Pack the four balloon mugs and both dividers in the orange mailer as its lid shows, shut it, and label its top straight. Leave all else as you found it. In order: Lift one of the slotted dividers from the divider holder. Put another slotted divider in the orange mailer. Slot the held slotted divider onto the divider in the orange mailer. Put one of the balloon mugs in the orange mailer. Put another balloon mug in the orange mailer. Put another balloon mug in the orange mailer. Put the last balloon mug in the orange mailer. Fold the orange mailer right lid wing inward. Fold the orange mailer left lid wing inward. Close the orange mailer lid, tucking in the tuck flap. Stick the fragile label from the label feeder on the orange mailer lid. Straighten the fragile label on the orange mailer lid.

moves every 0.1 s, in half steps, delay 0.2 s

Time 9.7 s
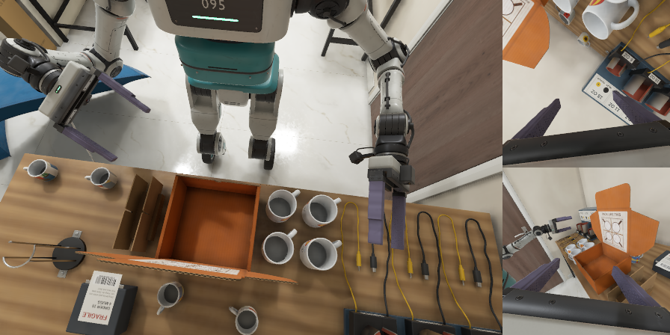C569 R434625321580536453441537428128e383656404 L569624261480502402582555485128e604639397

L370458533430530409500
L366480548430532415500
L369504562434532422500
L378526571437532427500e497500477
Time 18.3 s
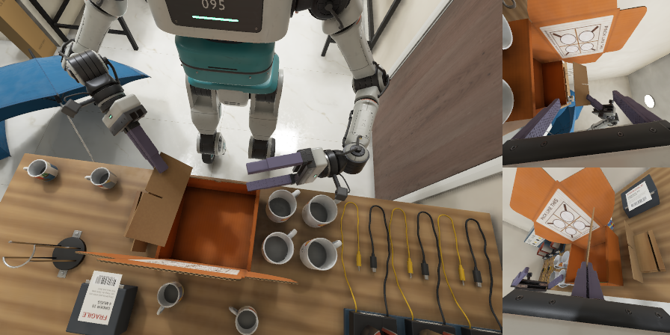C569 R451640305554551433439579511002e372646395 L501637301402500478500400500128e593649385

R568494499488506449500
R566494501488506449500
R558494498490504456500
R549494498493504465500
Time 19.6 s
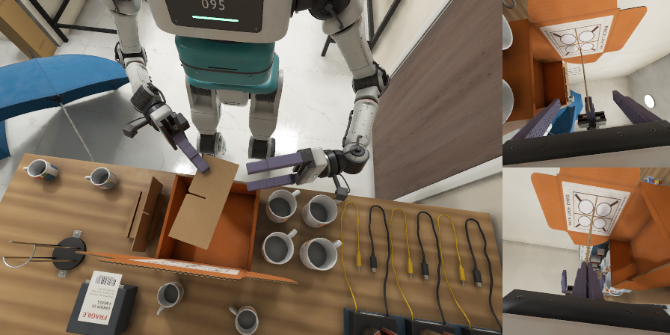C569 R476637305566500425500600500002e400663418 L501637301402500478500400500128e593649385

L467498493
L459500493501502499500
L457500492
L460500492
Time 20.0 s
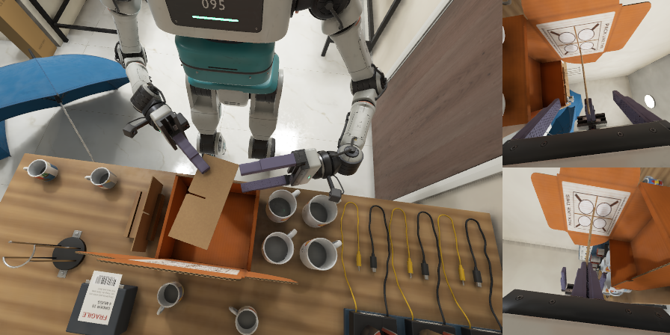C569 R476637305566500425500600500002e400663418 L496637300402500479500400500128e591650382

L467500493500500500460
L479500496499500499460
L487500496499498499460
L494500497500498500460
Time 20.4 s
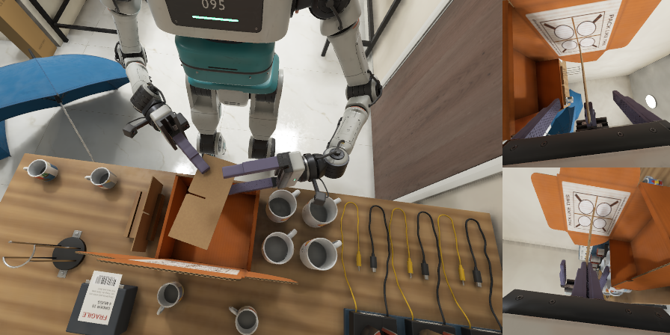C569 R476637305566500425500600500002e400663418 L487637298402500480500400500128e587651377

L499500501500500500460
L501500501500500500460
L500500500500500500460
L500500500500500500460
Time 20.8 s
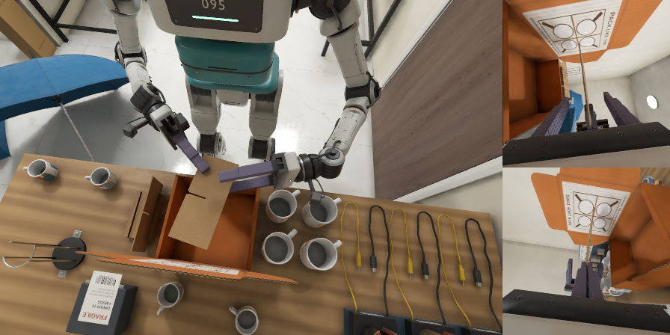C569 R476637305566500425500600500002e400663418 L486637297402501479499400500073e587651376

L500500500500500500467
hold
hold
R500500500500500500524
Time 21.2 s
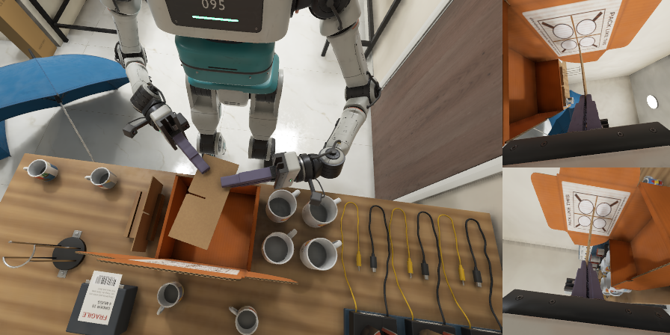C569 R476637305566500425500600500002e400663418 L486637297402501479499400500002e587651376

hold
hold
hold
hold
hold
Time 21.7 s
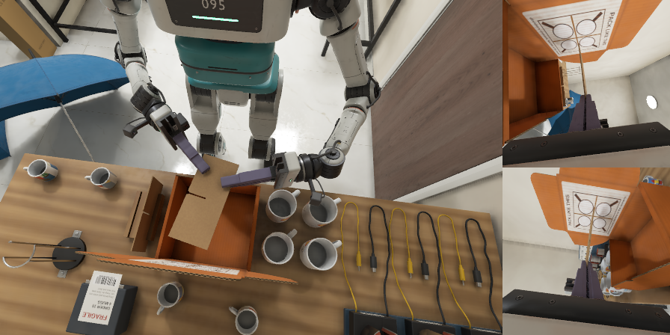C569 R476637305566500425500600500012e400663418 L486637297402501479499400500002e587651377

R499500501
R496500507
R490500513
R478502520501500501500e465482519
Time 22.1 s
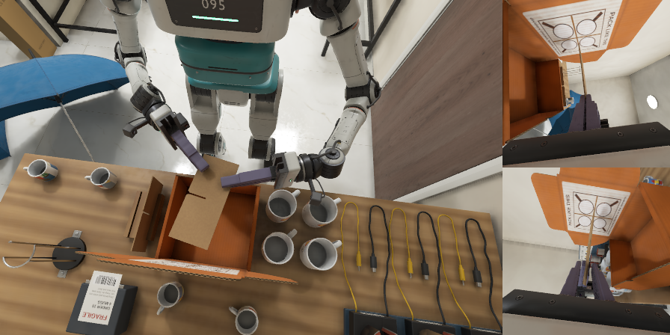C569 R476637305566500425500600500026e400663418 L486637297402501479499400500002e587651376

R468504524501500504500
R462510516503498514500 L501500499496504499500
R460518500505496527500 L507502496491508494500
R459526479508496538500 L517504488484512490500
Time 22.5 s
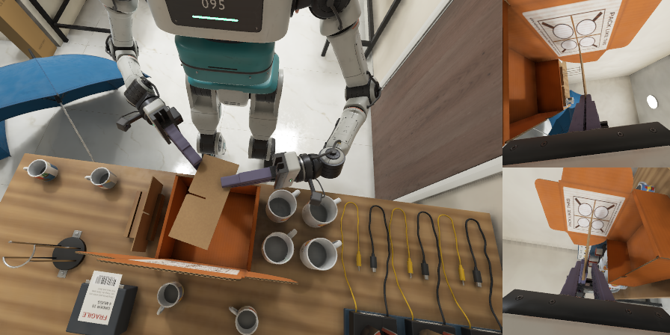C569 R469638310566505425495600502026e390658423 L486637298402501480499400501002e587651376

R457532464510496547500 L525506486476518485500
R457532461512496551500e458482411 L531508483470522479500
R456528462511496552500 L534508480466526478500
R454522469511494552500 L535508478464528476500
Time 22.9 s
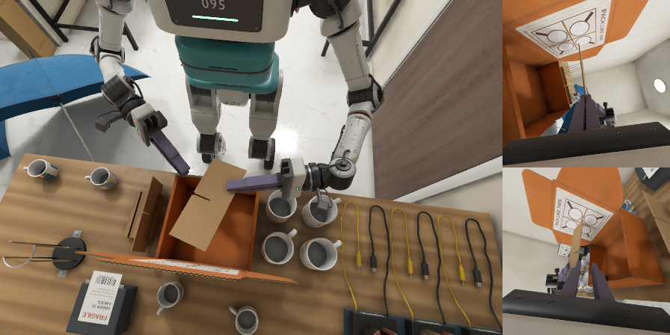C569 R461644304564528428467594507026e384656414 L490638295401508490491402516002e587649370

R456520476512494554500 L536506477464528476500
R456520485512496554500 L535506478463528475500
R456520491511496552500 L534504477463528475500
R455522498512494554500 L532502478464526476500
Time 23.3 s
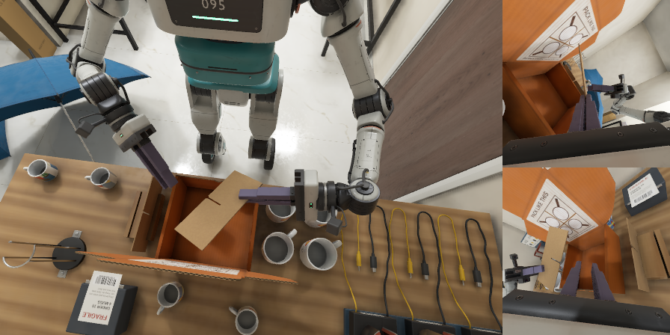C569 R452649298549557434432572512026e376649394 L498640290403525507481413545002e586641357

R455524503512494554500 L532502478464526476500
R453526508511496552500 L532502478463528475500
R453526510512496551500 L531502477463528475500
R458524512510496547500e495460453 L528500477464528476500
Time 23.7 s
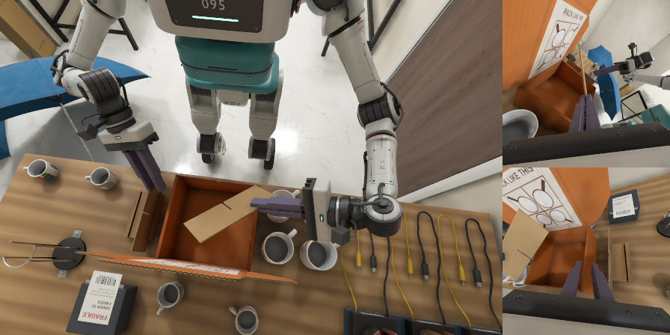C569 R441654298524577441408538513026e374641378 L505640285412545516479433572002e584632345

R463520512509496539500e485450461 L528500480464528476500
R470514510507498530500e488462472 L527498481462526476500
R483510506506498517500e494478483 L527498481462526476500
R493504501e497490494 L527498481464528476500
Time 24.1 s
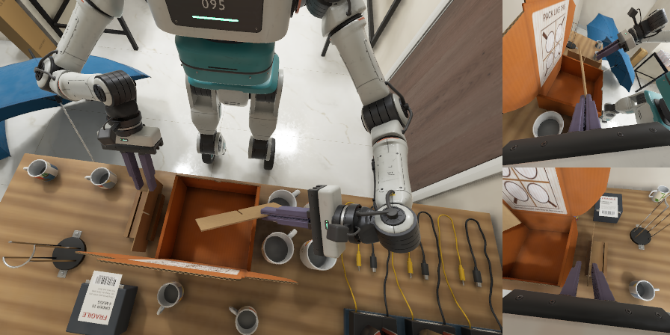C569 R432658300498585447401505512026e373633368 L512640281426565519487460591002e582622337

R499502501501500501500e499496499 L524496481466528478500
R500500500 L521496484467524479500e508472494
L520498488473520482500e514476500
L514498491481514487500e510480498
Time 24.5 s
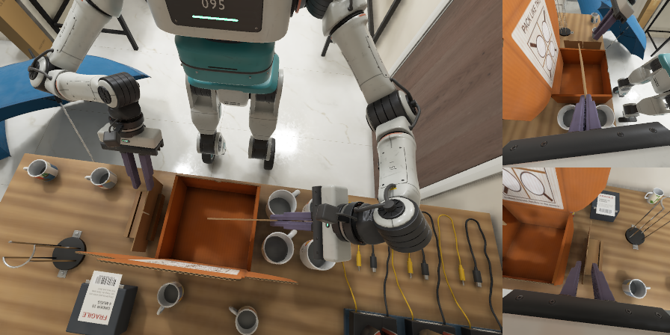C569 R431659301493586449401499511026e373630366 L517640276443581512503488599002e581615333

L507498493489508494500e504490499
hold
hold
R500506500 L500500500500500500500
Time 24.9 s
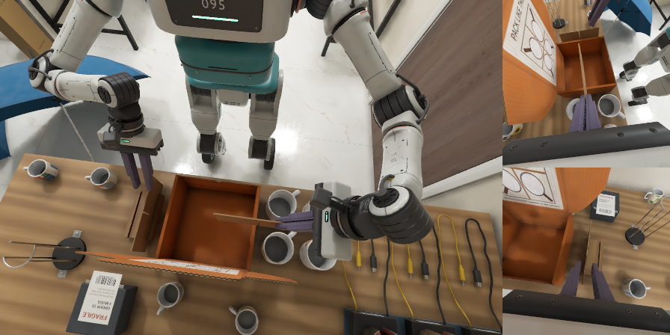C569 R431659300494586449401499511026e373630366 L520639275450587506512500599002e583611333

R500512500e492492503
R500520500e486486503
R501528501499500499500e489496509
R501538501
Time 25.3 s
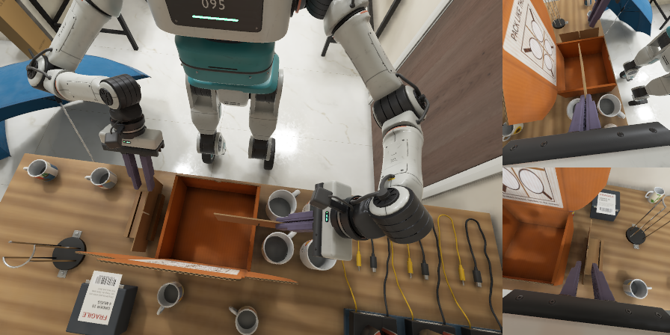C569 R431662300494586449401499511026e371628366 L520639275450587506512500599002e583611333

R500542500
R500536500
R501530501500500500474
R500520500
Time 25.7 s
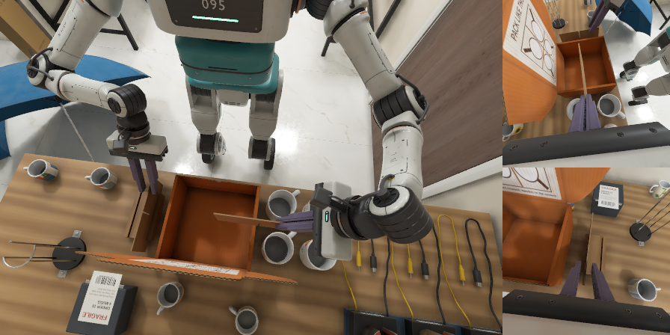C569 R431669300494585448401500512026e370630368 L520639275450587506512500599002e583611333

R500512500
hold
R500502500
hold
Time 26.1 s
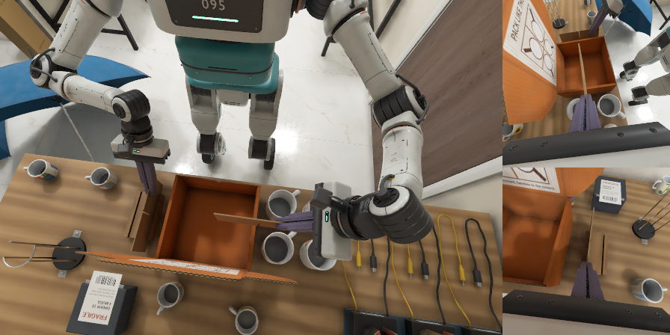C569 R431673300494585448401500512002e371632370 L520639275450587506512500599002e583611333

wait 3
R500494503
R501486507
R502468510
R502450516
R502430516
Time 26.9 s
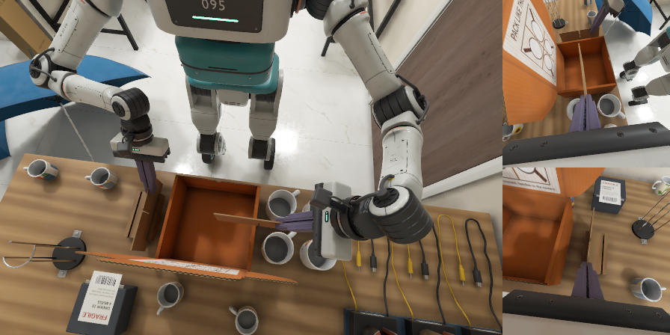C569 R431672301494585448401500512002e370631370 L520639275450587506512500599002e583611333

R503418511e494450463
R511416506e495430451
R520424500e508430446
R540444494e523440442
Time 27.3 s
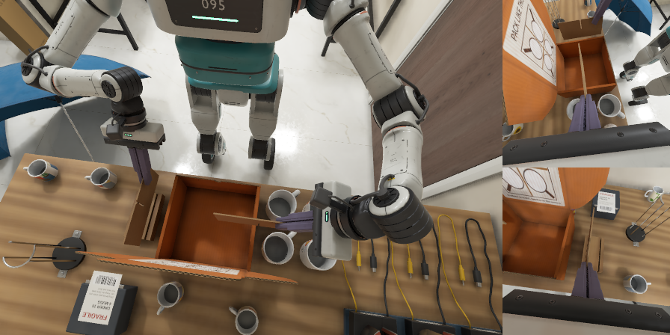C569 R432657304494585448401500512002e370625365 L520639275450587506512500599002e583611333

R558464489e539446437
R572484486e547446437
R582494485e557442438
R585498485e560440444
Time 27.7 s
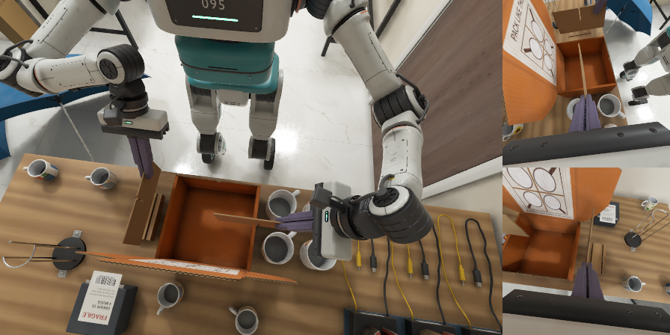C569 R442644303493585448401500512002e378608348 L520639275450587506512500599002e583611333

R585500485e567442451
R585500485e574462458
R583498486
R575498486
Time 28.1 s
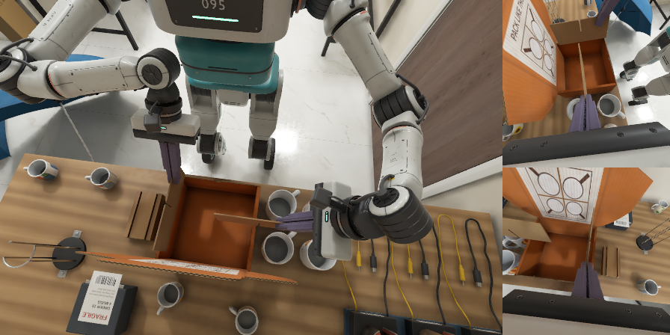C569 R461644299493585448401499512002e393596337 L520639275450587506512500599002e583611333

R564500489
R544500492
R527500495
hold
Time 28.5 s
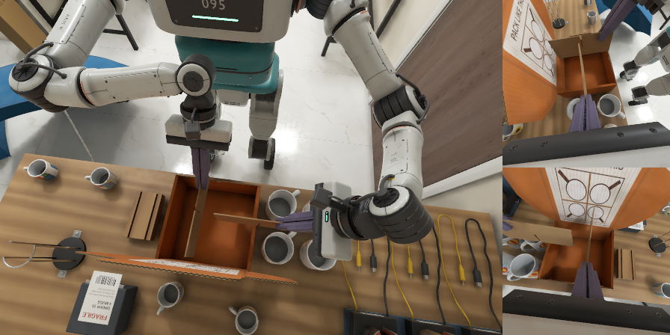C569 R476644297493586449401500512002e407596332 L520639275450587506512500599002e583611333

R503500500
hold
hold
R499502499
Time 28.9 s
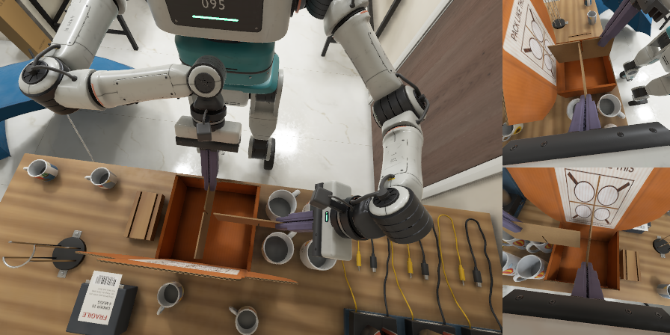C569 R479643296494585448401500512002e408596332 L520639275450586506512500599002e583611333

R499506496
R501514493
R501526493
R500542494
R499554496 L497500500
